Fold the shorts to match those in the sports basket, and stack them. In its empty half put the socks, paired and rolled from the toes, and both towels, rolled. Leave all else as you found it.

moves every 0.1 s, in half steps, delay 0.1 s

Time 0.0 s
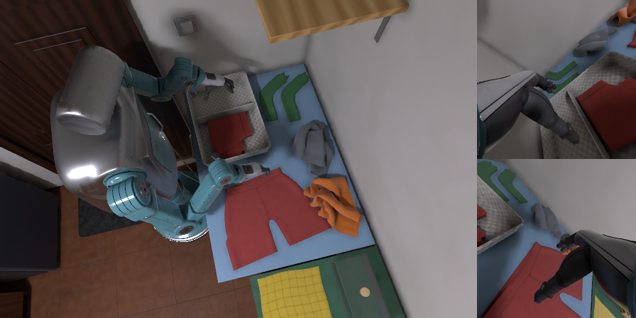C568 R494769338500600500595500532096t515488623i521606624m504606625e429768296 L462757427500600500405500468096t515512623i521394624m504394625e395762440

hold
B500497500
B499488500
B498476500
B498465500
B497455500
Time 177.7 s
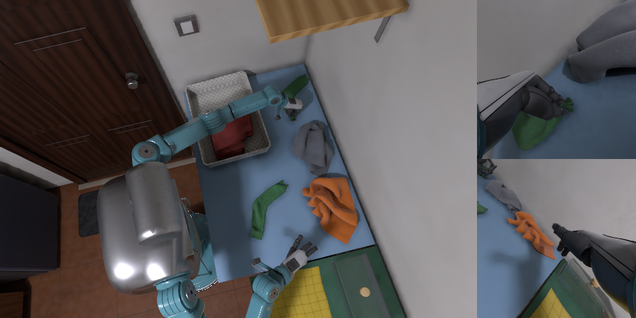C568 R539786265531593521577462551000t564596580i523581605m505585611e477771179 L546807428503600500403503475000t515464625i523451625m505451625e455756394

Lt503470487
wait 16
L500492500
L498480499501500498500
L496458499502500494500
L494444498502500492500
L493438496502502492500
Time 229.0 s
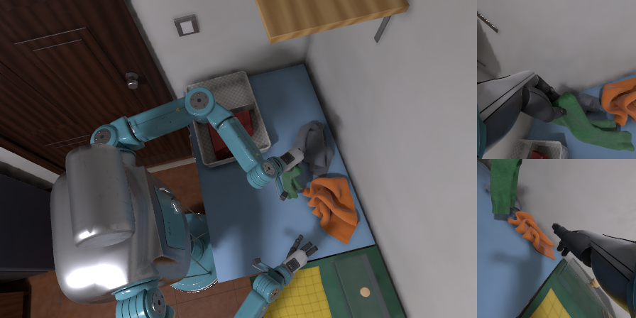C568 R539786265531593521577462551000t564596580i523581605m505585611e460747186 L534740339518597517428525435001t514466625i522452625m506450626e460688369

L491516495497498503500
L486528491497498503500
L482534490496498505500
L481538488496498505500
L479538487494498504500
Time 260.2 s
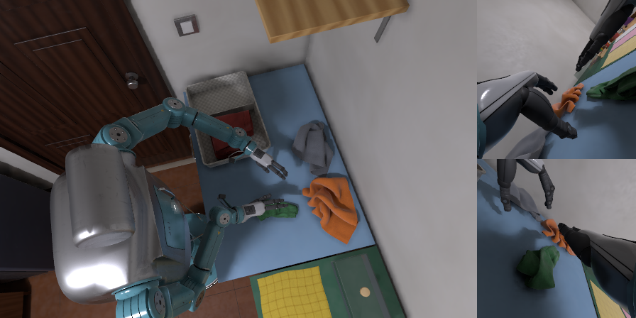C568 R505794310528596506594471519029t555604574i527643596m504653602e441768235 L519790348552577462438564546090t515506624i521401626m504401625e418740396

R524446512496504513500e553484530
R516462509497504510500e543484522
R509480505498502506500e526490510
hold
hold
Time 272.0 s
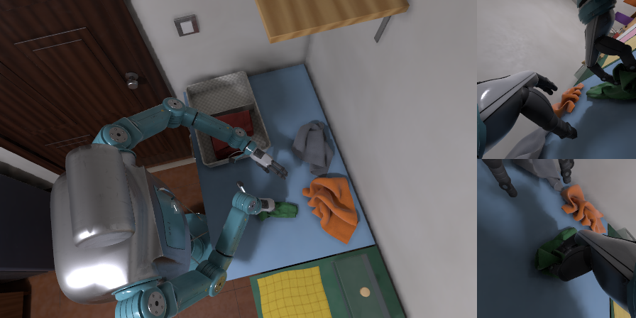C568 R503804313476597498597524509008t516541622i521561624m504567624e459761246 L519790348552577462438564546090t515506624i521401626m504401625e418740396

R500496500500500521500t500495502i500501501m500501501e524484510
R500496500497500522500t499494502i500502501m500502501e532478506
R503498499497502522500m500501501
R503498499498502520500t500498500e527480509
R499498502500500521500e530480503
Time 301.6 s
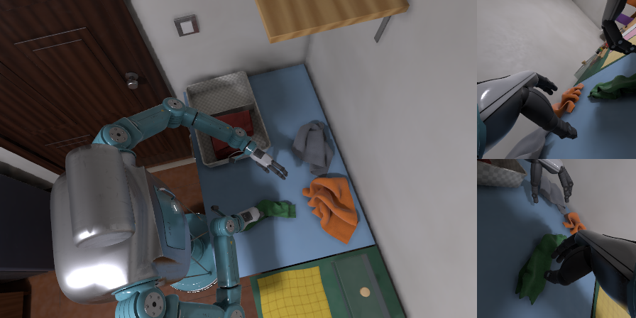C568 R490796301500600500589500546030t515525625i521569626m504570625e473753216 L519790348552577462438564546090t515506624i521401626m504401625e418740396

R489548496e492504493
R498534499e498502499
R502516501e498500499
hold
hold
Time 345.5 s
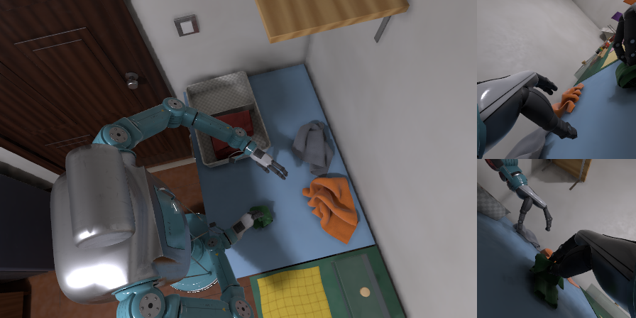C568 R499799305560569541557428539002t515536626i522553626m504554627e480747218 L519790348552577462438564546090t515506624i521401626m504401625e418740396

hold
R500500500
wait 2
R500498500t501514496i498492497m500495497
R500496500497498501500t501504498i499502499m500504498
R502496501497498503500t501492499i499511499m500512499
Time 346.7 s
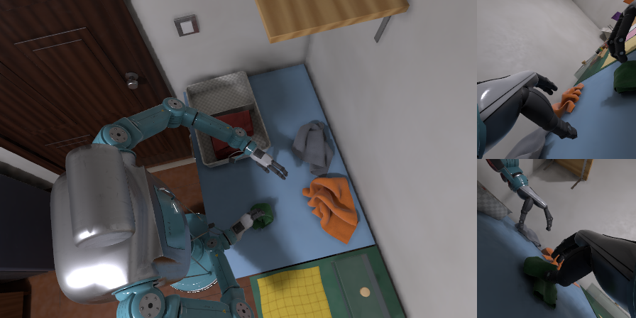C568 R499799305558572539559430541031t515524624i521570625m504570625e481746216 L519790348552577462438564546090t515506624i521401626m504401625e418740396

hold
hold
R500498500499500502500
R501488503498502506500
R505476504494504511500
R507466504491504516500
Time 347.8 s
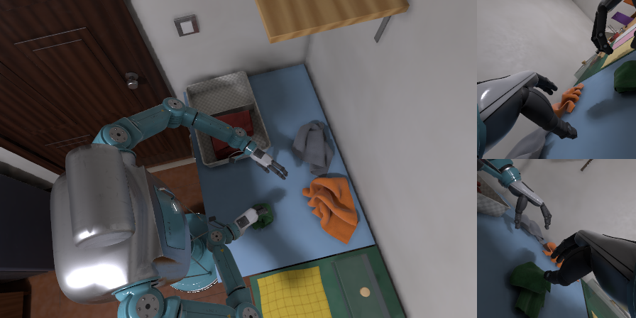C568 R501788304541587526574452547030t515524624i521569625m504570625e489735214 L519790348552577462438564546090t515506624i521401626m504401625e418740396

R514486483488500519500
R511490487491500514500
R507496492495500509500
hold
hold
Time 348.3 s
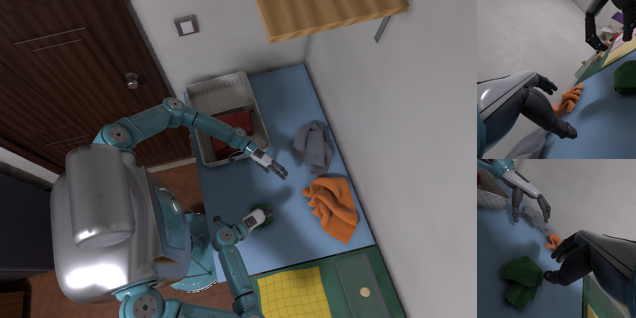C568 R503786301528594519579466551030t515524624i521569625m504570625e491730211 L519790348552577462438564546090t515506624i521401626m504401625e418740396

hold
Rt504502500i500504500m500501500
Rt527514498i501523500m500513503
Rt547534486i503546493m499541502
Rt547552469i505564476m500560493
Rt523561457i504547476m500567475
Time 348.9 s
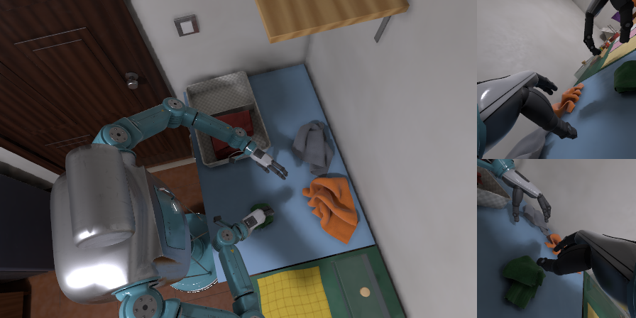C568 R503786301528594519579466551043t561552614i524614620m504607628e491730211 L519790348552577462438564546090t515506624i521401626m504401625e418740396

Rt495552460i502525482
Rt485531476i501508492
Rt488512492i501507493m500508492
Rt494503499
R501506503t497501501
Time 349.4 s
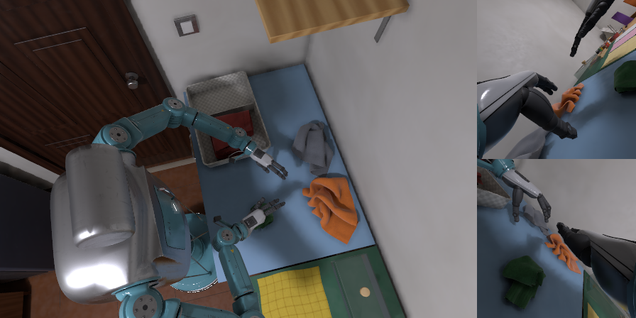C568 R503786301528594519579466551030t557603575i527643598m504653602e491730211 L519790348552577462438564546090t515506624i521401626m504401625e418740396

R502516507501500498500
R503530511501500496500t499501500
R504546514501500496500t500501499e492522518
R504552514501500496500e489524522
R505554512503500497500t498501499e487526521
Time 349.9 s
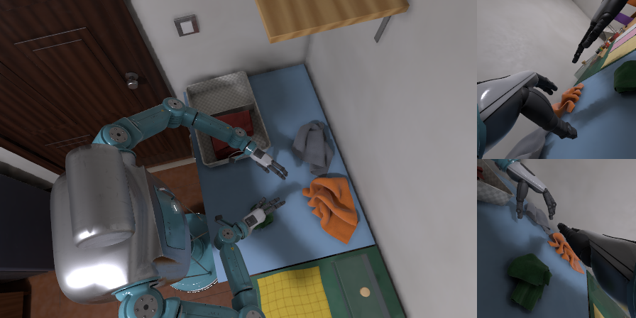C568 R504793303530593519579464550030t556604575i527644597m504654602e490733214 L519790348552577463438564546090t515506624i521401626m504401625e418740396

R503554509504500495500t500500499e484528518
R502556507e482530517
R500554506503500497500t501500500e482530517
R501554504504500495500e481528515
R497556501e479528514
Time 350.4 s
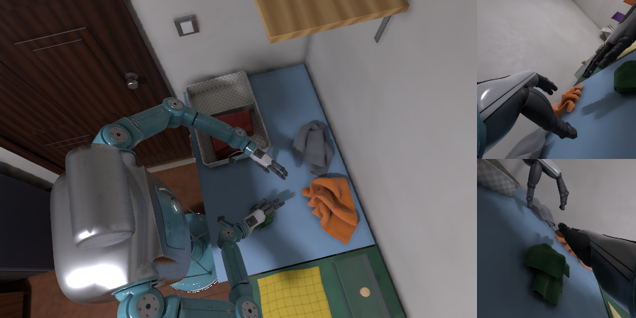C568 R505808306534592521577460549030t556604574i527644597m504654602e486741219 L519790348552577462438564546090t515506624i521401626m504401625e418740396

R496556499501500496500e479528514
R497550497504500495500t501500500e479524514
R497538497e482520511
R496524499
Rt497501500
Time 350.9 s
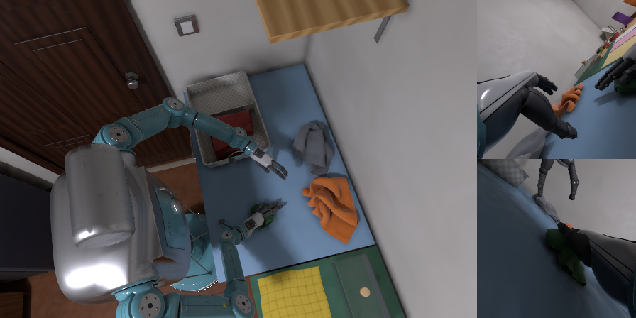C568 R504820306537590523576456548030t557604574i527644597m504654602e480748222 L519790348552577462438564546090t515506624i521401626m504401625e418740396

R500502500
hold
Rt501499500
hold
R497500497
R492500493t501500500
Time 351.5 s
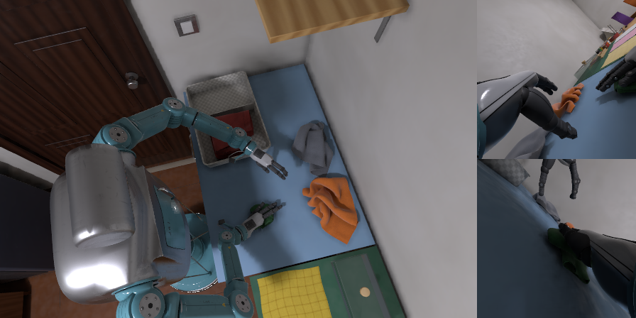C568 R504821305537590524576456548030t555604574i527644597m504654602e480748222 L519790348552577462438564546090t515506624i521401626m504401625e418740396

R483500488
R479498487
R477498486
R477498486501500498500
R478498484
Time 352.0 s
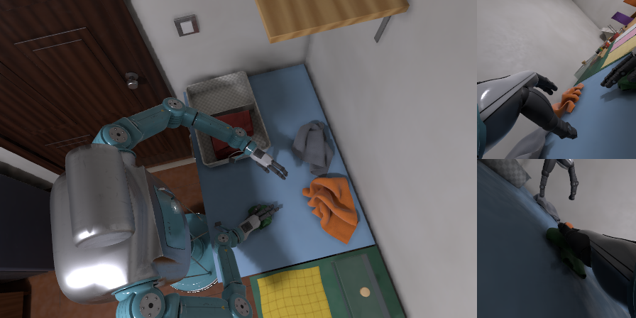C568 R499820302537590524576456548030t556604574i527644597m504654602e478749219 L519790348552577462438564546090t515506624i521401626m504401625e418740396

R477498486e499502491
R477498486e498500493
R477498486e495502490
R476498484e493502489
R476500484
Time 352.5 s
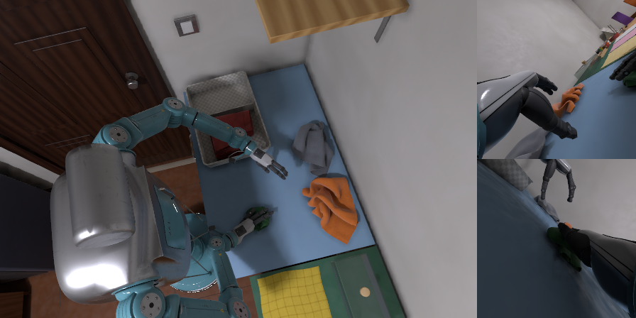C568 R494820299537590524576456548030t556604574i527644597m504654602e478749217 L519790348552577462438564546090t515506624i521401626m504401625e418740396

R477498486
R477498486
R477496486
R479496487
R483498488
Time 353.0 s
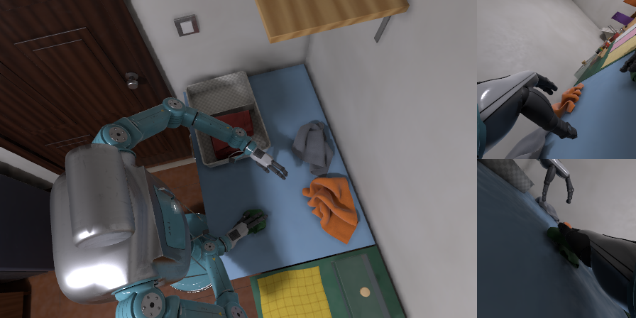C568 R488819295537590524576456548030t556604574i527644597m504654602e476750213 L519790348552577462438564546090t515506624i521401626m504401625e418740396

R486500491
R493500496
hold
R500500500
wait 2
R498480499497500501500
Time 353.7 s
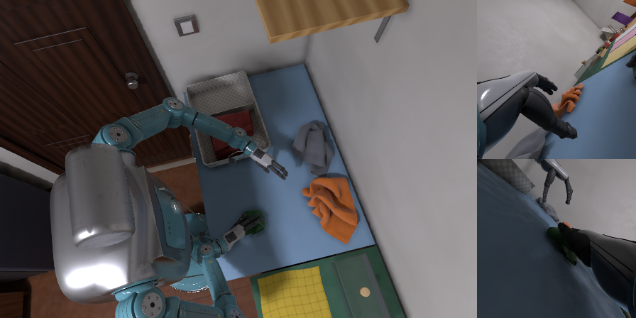C568 R485819293537590524576456548030t556604574i527644597m504654602e475750212 L519790348552577462438564546090t515506624i521401626m504401625e418740396

R498458499497502503500e517484493
R503436503494504511500e528474492
R510424507491506516500e533468496
R524420516489510522500e538462506
R537422522488512525500e543458518
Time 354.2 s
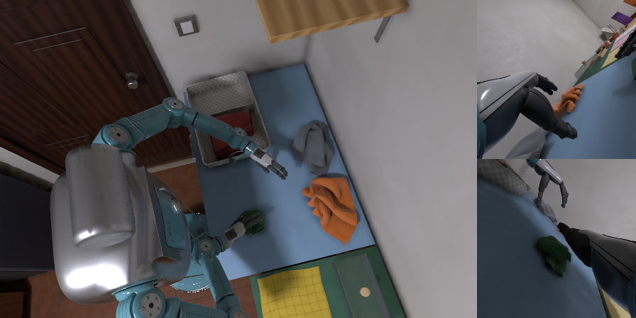C568 R485807293532593519580463548030t556604574i527644597m504654602e480746210 L519790348552577462438564546090t515506624i521401626m504401625e418740396

R551428531485512527500e545456529
R558434535486510525500e545454537
R554448534489508522500
R544464527493506517500
R527482515495504509500
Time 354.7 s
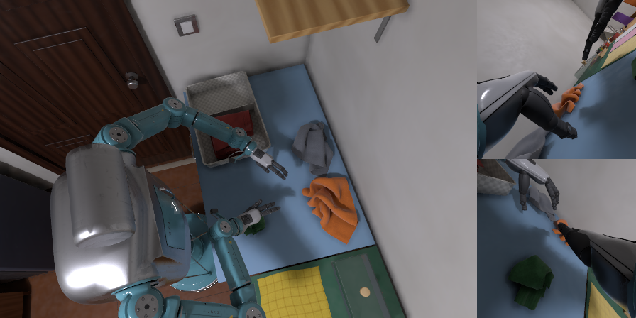C568 R497789301512599505589487543030t556604574i527644597m504654602e490734217 L519790348552577462438564546090t515506624i521401626m504401625e418740396

hold
hold
hold
Rt503498501i499498502m500499501
Rt518481512i498490511m500493507
Rt521452530i496479519m500481515
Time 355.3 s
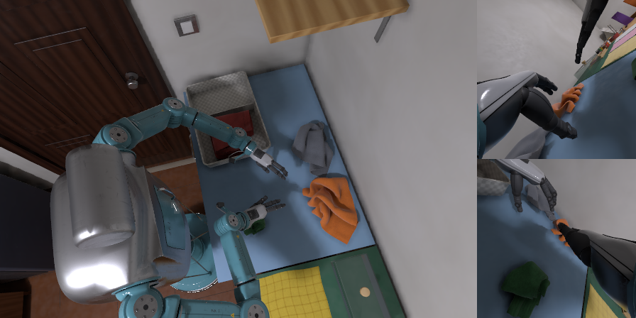C568 R500787303508600503591492541030t558603575i527643598m504653602e492733220 L519790348552577462438564546090t515506624i521401626m504401625e418740396

Rt500424544i495470522m500468519
Rt458409540i496471517m500467515
Rt446427522m500475509
Rt456460507i499492504m500483504
Rt478479497
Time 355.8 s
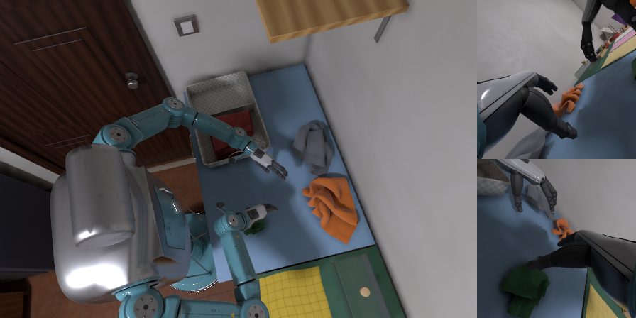C568 R500787303508600503591491542094t533501626i521607623m504613624e492733220 L519790348552577462438564546090t515506624i521401626m504401625e418740396

hold
Rt493494498m500499500
hold
Rt497499500
hold
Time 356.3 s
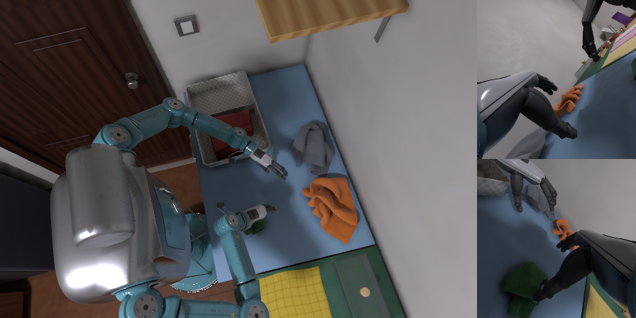C568 R500787303508600503591491541096t515488623i521606624m504606625e492733220 L519790348552577462438564546090t515506624i521401626m504401625e418740396

R502502501499500502500t500504501i500491501m500496500
R504506501498502506500t500510501i500486501m500490500
R506510502496504513500t500515501i500485501m500488500
R508514502492504518500t500514500i500488500m500488500
R509518505491504522500t500512500i500487500m500488500
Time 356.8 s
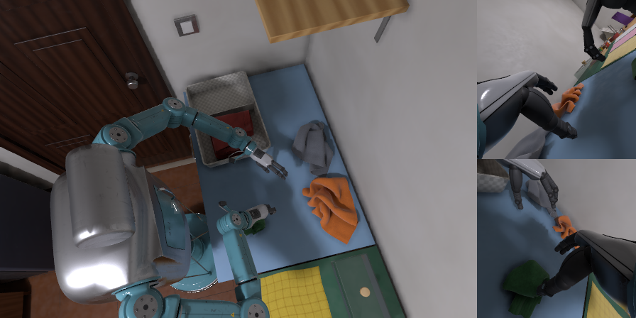C568 R501789303500600499592500540075t515502624i521589625m504594625e492732221 L519790348552577462438564546090t515506624i521401626m504401625e418740396

R509524505490504524500t500513500i500488500m500488500
R510526503492504525500t500514500i500488500m500488500
R508528502492504525500t500512500i500495500m500488500
R504528501494502519500t500503500i500495500m500494500e501498517
R502530501495502509500t500502500m500495500
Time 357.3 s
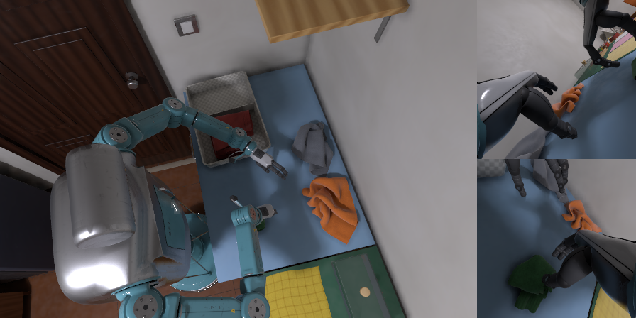C568 R502795303480598492591522536043t515518624i521576625m504578625e492732224 L519790348552577463438564546090t515506624i521401626m504401625e418740396

R502532501t500499500i500499500m500499500
R498536499500500500500t500504500i500497500m500498500
R500532500t500502500i500499500m500498500
R501528498t500503500i500497500
R500518500t500501500i500501500
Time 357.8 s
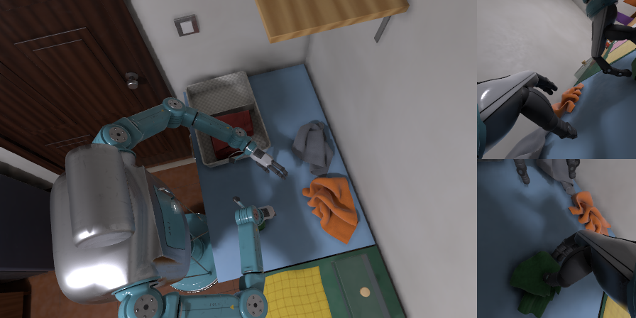C568 R502804303477597491590524535038t515520624i521572625m504574625e491735226 L519790348552577462438564546090t515506624i521401626m504401625e418740396

R500510500
hold
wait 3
R498500499t500505500i500495500m500495500
R496500499
R494502498t500505500i500495500m500495500
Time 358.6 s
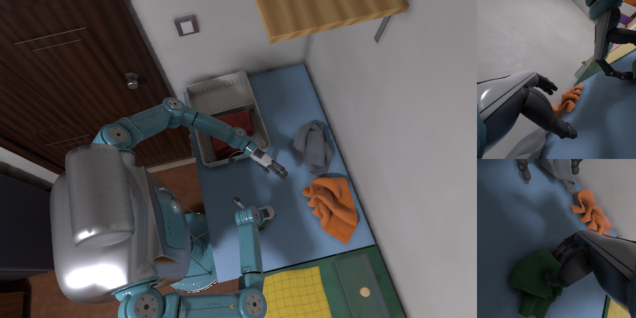C568 R502805303478597491590524535037t515521624i521572625m504573625e490736227 L519790348552577462438564546090t515506624i521401626m504401625e418740396

Rt500505500i500495500m500495500
R497502497t500505500i500495500m500495500
R495502496t500505500i500495500m500495500
R494502498t500505500i500495500m500495500
R496502499t500506500i500494500m500495500
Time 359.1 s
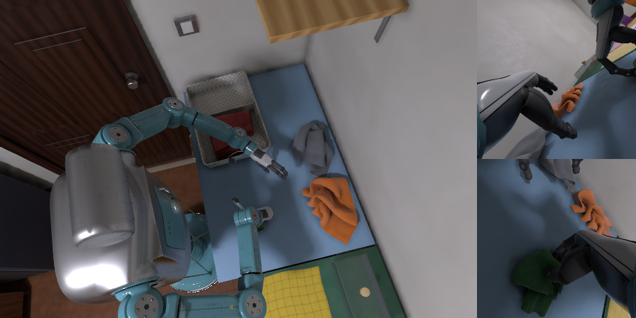C568 R500806303478597491590524535021t515527625i521564626m504564626e490736226 L519790348552577462438564546090t515506624i521401626m504401625e418740396

R496502499t500506500i500494500m500494500
R495504496t500507500i500494500m500494500
R495504496t500507499i500493499m500494499
Rt500508499i500493499m500494499
R496504499t500503499i500493499m500494499
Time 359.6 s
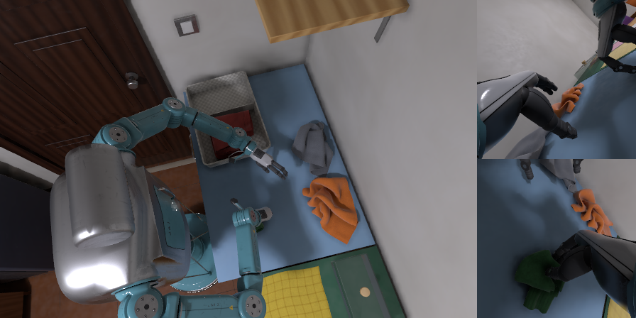C568 R500806302478597491590524535011t515531625i521558626m504557626e490736226 L519790348552577462438564546090t515506624i521401626m504401625e418740396

Ri500493499m500494499
Ri500498499m500493499
Rm500493499
Rm500493499
Rt501508498i500496499m500498498
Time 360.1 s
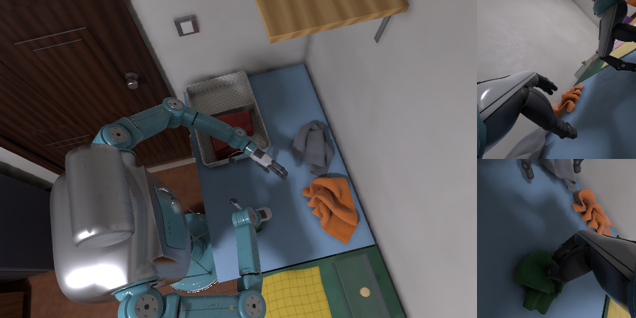C568 R499806302478597491590524535009t515529626i521555626m504553627e490737226 L519790348552577462438564546090t515506624i521401626m504401625e418740396

Rt501513497i499493498m500497497
Rt501517496i499490497m501496497
hold
R498500499501500498500
R498496499502498494500m500494497
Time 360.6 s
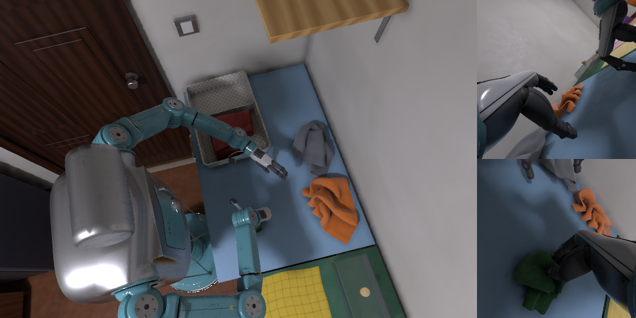C568 R499806302478597491590524535007t515531625i521553626m504553626e490737225 L519790348552577462438564546090t515506624i521401626m504401625e418740396

R495488496506496487500t502516495i499491497
R493480496508496482500
R489476496509494478500e502496482
R489476496510494476500
R487478496510494474500
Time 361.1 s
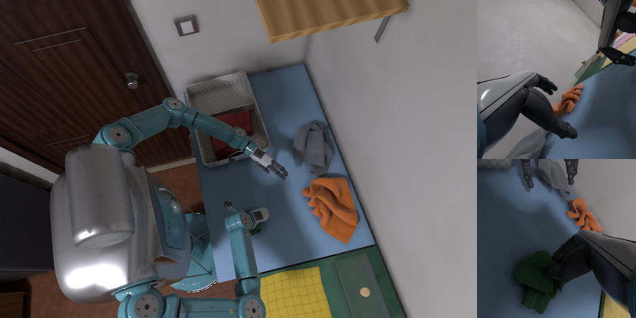C568 R498802302490599496591511539007t515531625i521553626m504553626e489736222 L519790348552577462438564546090t515506624i521401626m504401625e418740396

R485482493512494476500
R485484493512494476500
R486486491512494476500m501493497
R484486491512494476500
R482488490512494476500
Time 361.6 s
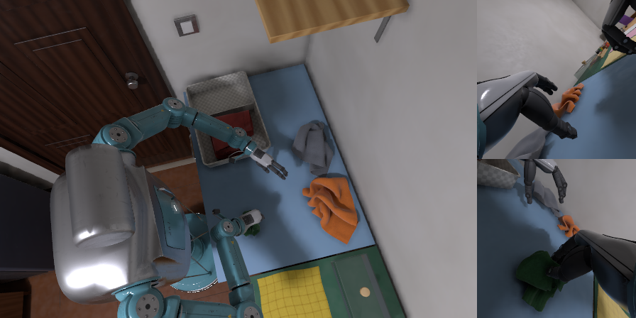C568 R495796300514599508588484544006t515532625i521553626m504554627e487739215 L519790348552577462438564546090t515506624i521401626m504401625e418740396

R482490490512494476500e488510484
R480494489512494476500e488510486
R481498488512494476500e486512485
R481502488512494476500
R481506488514494477500
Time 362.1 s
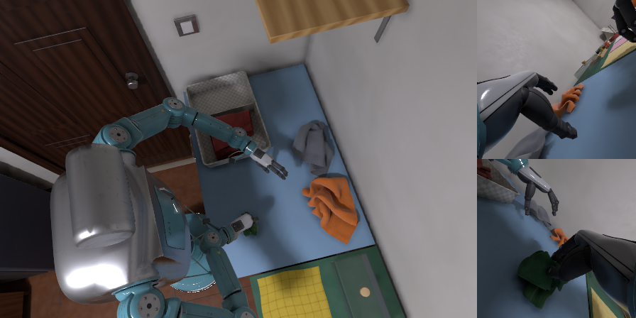C568 R491794298534592520580461546006t515532625i521553626m504554627e483742211 L519790348552577462438564546090t515506624i521401626m504401625e418740396

R481508488514494477500
R481510488513492479500
R484512491509494484500
R487508494506496489500
R492504498504498495500
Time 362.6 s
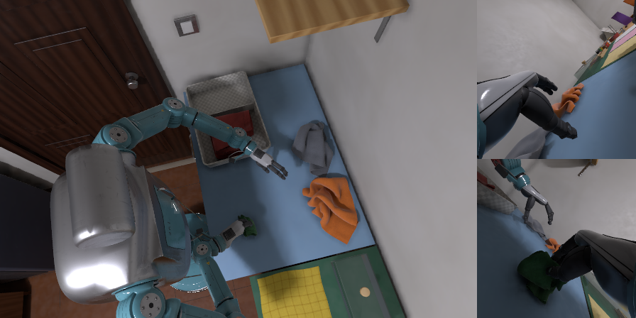C568 R487796295547583531569444545006t515533625i521553626m504553627e479745207 L519790348552577462438564546090t515506624i521401626m504401625e418740396

hold
hold
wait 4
R499502497501500498500
R493504496501498496500
R488506492504498493500
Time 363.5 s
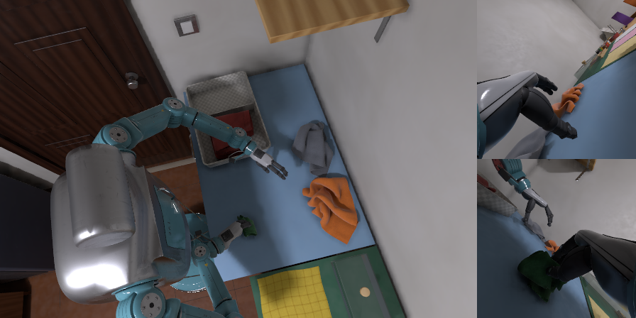C568 R486796295549581533567441545006t515533625i521553626m504553627e477746207 L519790348552577462438564546090t515506624i521401626m504401625e418740396

R487508489507498492500
R485508489505496491500
R485508489505496491500e494504498
R485508489505496491500
R486508491507498492500t501514496
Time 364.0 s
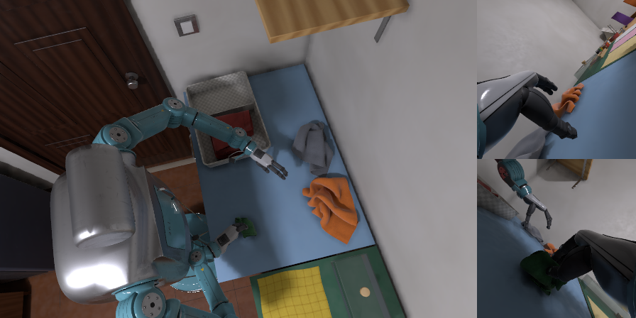C568 R483798292554576538562435544006t515533625i521553626m504553627e475748206 L519790348552577462438564546090t515506624i521401626m504401625e418740396

R488506492504498493500
R491504495504498495500
R495502496
hold
hold
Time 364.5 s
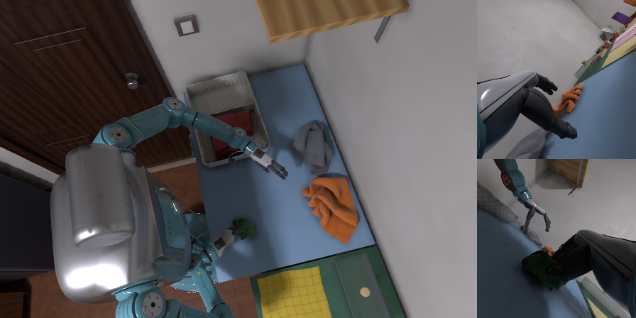C568 R480799291557571542557430542005t515533625i521553626m504553627e473749205 L519790348552577462438564546090t515506624i521401626m504401625e418740396

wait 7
R500498500t501512497i500492497m500495497
R500496500499500502500t500504498i500502499m500504498
R500494500497500503500t500494499i500512499m500514499
R500494500t500489499i499517500
Rt500488500i500517499m500516499
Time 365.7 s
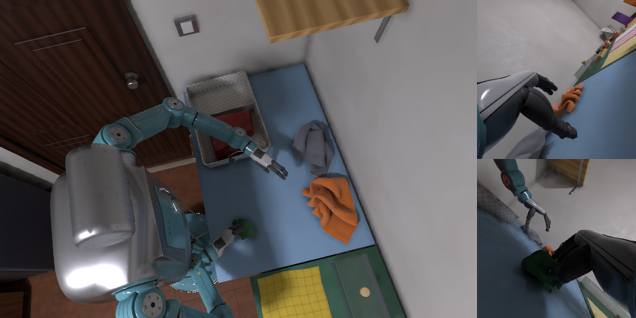C568 R480798291556573541558431543020t515528624i521563626m504564625e474749204 L519790348552577462438564546090t515506624i521401626m504401625e418740396

R500500500499500502500i500510500m500509500
Rt500497501i500503500m500505500
hold
Rt500501500i500499500
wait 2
R500484500497498503500
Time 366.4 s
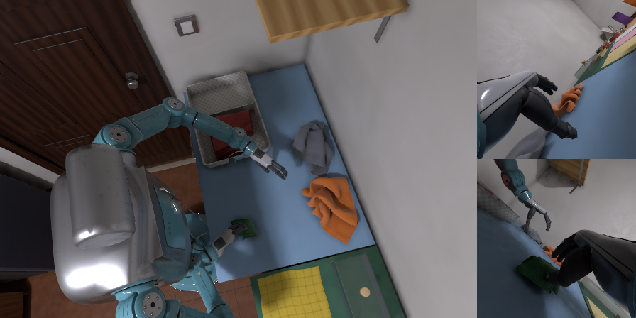C568 R480798291555573540559432543035t515522624i521572625m504572625e474748204 L519790348552577462438564546090t515506624i521401626m504401625e418740396

R503468499493498508500
R509454499489498515500e524466483
R512450495486496519500e531458481
R517454493484490518500e534446473
R521462488484486518500e532438466
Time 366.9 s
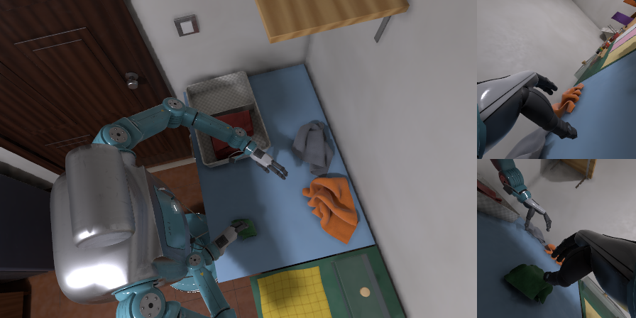C568 R482788290543583534565445553035t515522624i521572625m504572625e480739199 L519790348552577462438564546090t515506624i521401626m504401625e418740396

R529464482484484518500
R533468475484484518500
R541472469484482518500
R547476465482482517500
R555480461482484517500
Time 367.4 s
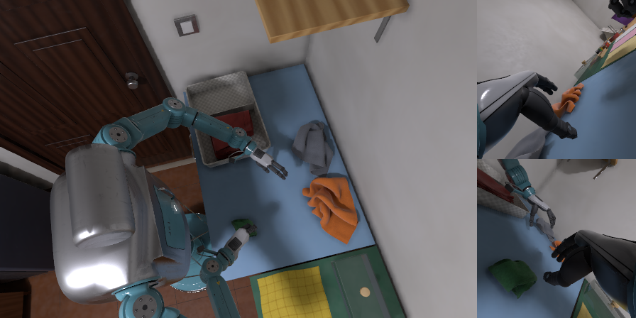C568 R491780282525594525562465570035t515522624i521572625m504572625e485719187 L519790348552577462438564546090t515506624i521401626m504401625e418740396

R555486459484484516500e498420461
R550490461487488513500
R539494470490492511500
R522498484
R508500494499498502500
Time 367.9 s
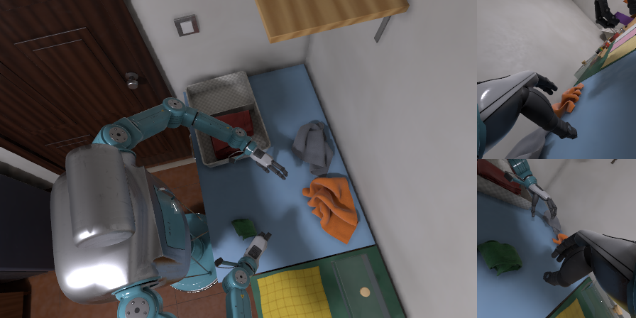C568 R502778274512598517558479579035t515522624i521572625m504572625e485704181 L519790348552577462438564546090t515506624i521401626m504401625e418740396

hold
hold
hold
R515496499500504500500 L494492494501494503500t500503500i500497500m500497500
R531494495500508500500 L485482487504488508500
R551490493500512500500 L478472478505482512500
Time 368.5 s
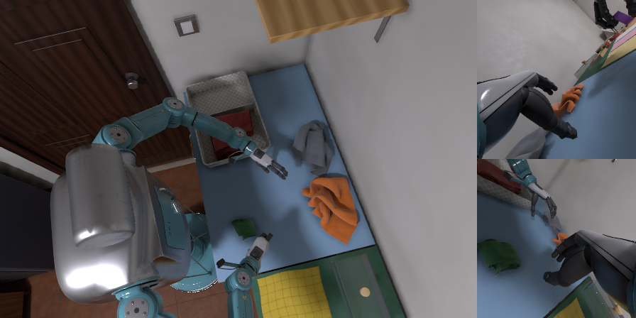C568 R503778274513598517559479578035t515522624i521572625m504572625e484704180 L519789347552577464437564545092t515506624i521400626m504400625e418739396

R564486491498514499500 L472466470505478516500
R568486492498516499500 L468466462507474517500
R566486492500516500500e511484512 L468468462509474518500
R563488493500516500500e512486514 L469476461508474520500
R561490494500516500500e513488517 L469480459507474519500
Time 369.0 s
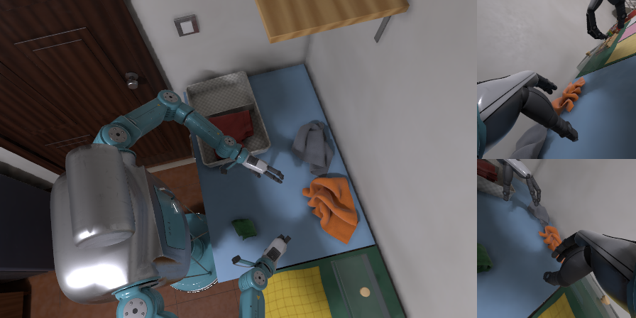C568 R520774271515598515569479569035t515522624i521572625m504572625e487700183 L510781339546587480420550532096t515509624i521398625m504398625e416734401

R556494497500516500500 L468488456507474517500
R552496500500516500500 L468492454507474517500
R550498501501516498500 L467496452505474518500e535522463
R548498501501514498500 L465500445502472520500
R544500501501512498500 L466504437500472519500
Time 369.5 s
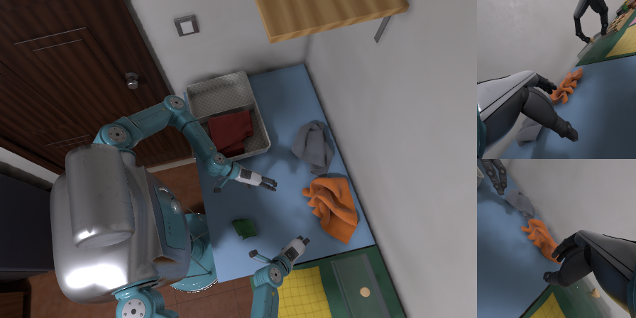C568 R533773271516598513578479559035t515522624i521572625m504572625e490699187 L502778328535593493408536515096t515509624i521398625m504398625e421738396

R542500501501512498500 L464506430500472519500
R539500502501514498500 L464506428501472517500
R539500502501514498500 L465510426501472517500
R537500503501512498500 L466514428498474518500e530530407
R537500503501512498500 L470516431498474518500
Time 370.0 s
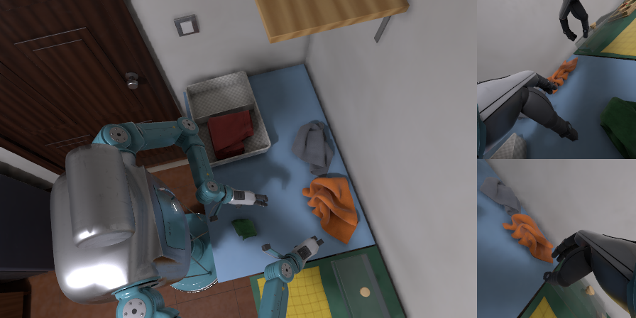C568 R544773272519598511584478550035t515522624i521572625m504572625e493700191 L493780310521598499403521491096t515509624i521398625m504398625e430749376

R536500507501514498500e513500525 L473518439501472517500
R536500507501514498500e514500528 L477522446501472517500
R533502508501516496500e512504527 L484532459499476516500
R530504510501516496500 L490542472498478514500
R524504510501516496500 L495550484497484510500
